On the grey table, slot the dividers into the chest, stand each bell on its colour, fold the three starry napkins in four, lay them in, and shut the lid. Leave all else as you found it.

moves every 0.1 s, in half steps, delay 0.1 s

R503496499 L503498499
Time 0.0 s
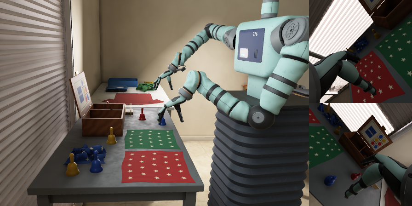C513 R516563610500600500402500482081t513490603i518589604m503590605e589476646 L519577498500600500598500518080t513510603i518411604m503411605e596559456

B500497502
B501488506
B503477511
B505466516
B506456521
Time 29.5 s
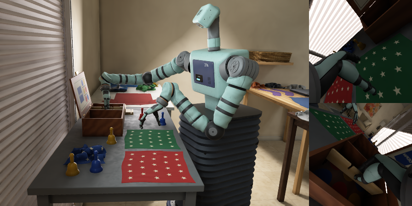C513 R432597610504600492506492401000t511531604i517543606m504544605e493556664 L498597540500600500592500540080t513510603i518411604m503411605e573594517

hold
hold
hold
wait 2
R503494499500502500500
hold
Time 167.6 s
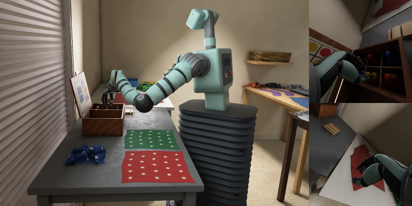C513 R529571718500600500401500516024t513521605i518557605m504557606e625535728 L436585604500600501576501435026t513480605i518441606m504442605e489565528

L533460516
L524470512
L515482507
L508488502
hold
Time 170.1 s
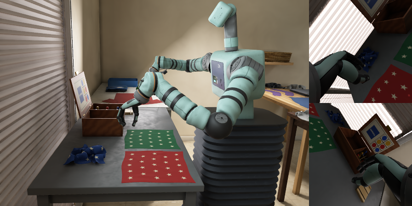C513 R489571625500600500408500460024t513521605i518557605m504557606e564535685 L476577486499600501599501486026t513480605i518441606m503442605e555563444

hold
hold
hold
R509500484500494500500t500496500i500504500m500504500 L502500507500506500500t500504500i500496500m500496500
R515506471500486500500t500492500i500508500m500508500 L500502519500514500500t500507500i500493500m500493500
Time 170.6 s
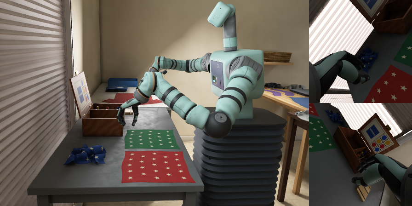C513 R490571624500600500409500459025t513521605i518558605m504558606e564535685 L475578487500600501599501483027t513481605i518441606m503441605e555563444

R521508458500478500500 L499506529500524500500
R527512448500472500500 L499508535500530500500
R530514442500470500500 L500508540500532500500
R532514439500470500500 L500508542500534500500
R532512437500468500500 L500508542502534501500
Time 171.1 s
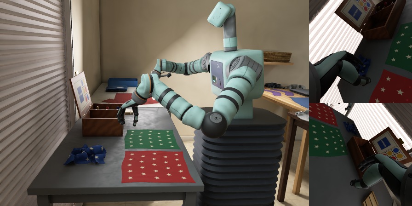C513 R496575612500600501421500439039t512514605i518565605m504565606e561540683 L475580496500600500592500460039t513487605i518435606m503435605e552564446

R532514437498466499500e474538477 L498510541502532501500
R534514437498468499500e473540473 L498510541500534500500
R532514437500468500500e469536472 L500508542500534500500
R532514439500468500500e468534469 L500508540500534500500
R532514439498468499500 L500510540499534502500
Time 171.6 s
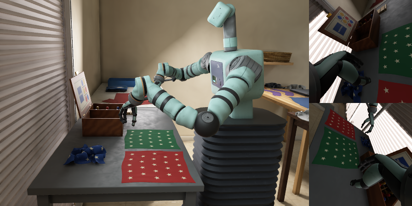C513 R505580593500600501446500416039t512514605i518565605m504565606e551551675 L474584509500600500571500430039t513487605i518435606m503435605e546565453

R532514437498468499500 L500510542501532503500
R532514437500468500500 L498508541502532501500
R532514437500468500500 L500508542500534500500
R532514439500468500500 L500508542500534500500
R530512442498468499500 L500510542500532500500
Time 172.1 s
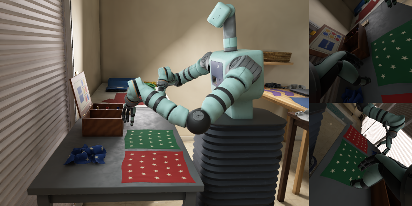C513 R512584577499600501471501404039t512514605i518565605m504565606e544557666 L473587519500600500548500412039t513487605i518435606m503435605e542565460

R527512448498468499500e476526455 L500508540500532500500
R522510457500468500500e480522458 L500506534500534500500
R520510462500470500500 L500506527500534500500
R521520458500478500500 L501506525500532500500
R526532451500488500500 L501510525500530500500
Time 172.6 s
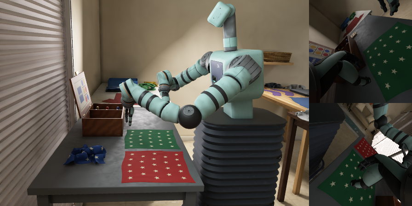C513 R519589563500600500501500400039t512514605i518565605m504565606e537563655 L473590529500600500517500402039t513487605i518435606m503435605e535563469

R526546449 L499528537500520500500
R524558451 L498548547500510500500
R519562458 L497560543
R515558465e530546465 L498564533
R513550473 L499556525
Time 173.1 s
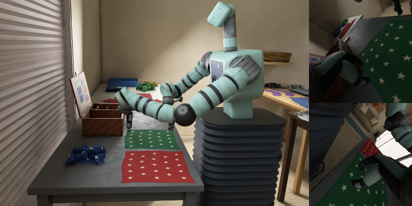C513 R525606550500600501504501400039t513514605i518565605m504565606e540576641 L471605540501600500504500400039t513487605i518435606m503435605e533566482

R511540478 L499544516
R509526484 L501530511
R505514489 L502518507
R503506497 L501508504
hold
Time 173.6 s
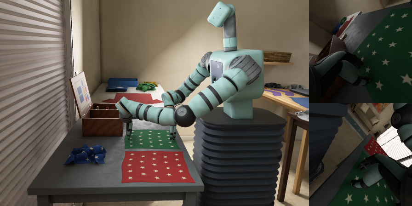C513 R526613546500600501504501400039t513514605i518565605m504565606e543580637 L471613543500600500504500400039t513487605i518435606m503435605e533568486

R502498501 L503496499
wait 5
R502498501
hold
hold
hold
R502500501 L502498501
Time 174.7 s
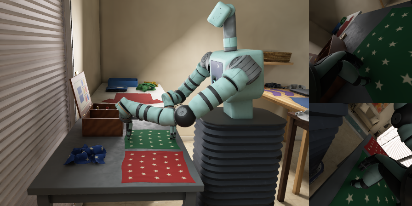C513 R526613546500600500504500400039t513514605i518565605m504565606e544580638 L471613543500600500504500400039t513487605i518435606m503435605e533568486

R502502501 L502500501
L503502499
R503500499 L503502499
R501502498 L502502501
R500502500 L502502501
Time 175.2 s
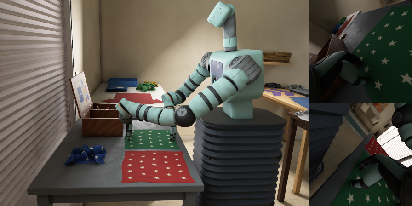C513 R526614546500600500504500400039t513514605i518565605m504565605e544581638 L471614543500600500504500400039t513487605i518435606m503435605e533568487

R502502501
L502502501
hold
Rm499501500 L503502499t500499500m501499501
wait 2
Ri500501500
Lt500499499m500498500
Rt501503499i500498500m500498500 Lt500496499i500503499m500502500
Rt501505500i500495500m500496500 Lt500495500i500505500m500505500
R500500500m500495500 L503500499
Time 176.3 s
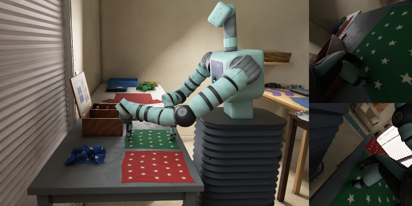C513 R526615546500600500504500400038t513515604i517565605m503565605e544581638 L471615543500600500504500400037t513485604i518436605m504436605e533568487

Rt500504500m500495500 L503500499t500496500i500504500m500504500
Rt500504500i500496500m500495500 Lt500496500i500505500m500505500
Rt500504500i500496500m500495500 Lt500496500i500505500
R502502501t500504500i500496500m500495500 Lt500496500i500505500m500504500
Rt500504500i500496500m500495500 L503502499t500496500i500505500m500504500
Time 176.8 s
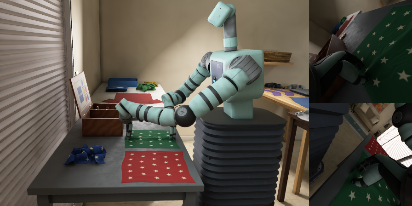C513 R526614546500600500504500400027t513519605i517559605m503558605e544581638 L471614543500600500504500400026t513481604i518442605m504443605e533568487

Rt500505500i500496500m500495500 Lt500496500i500505500m500504500
Rt500505500i500496500m500495500 Lt500496500i500505500m500504500
Rt500505500i500496500m500495500 Lt500495500i500506500m500504500
Rt500505500i500496500m500495500 Lt500495500i500506500m500504500
Rt500506500i500496500m500495500 Lt500495500i500506500m500505500
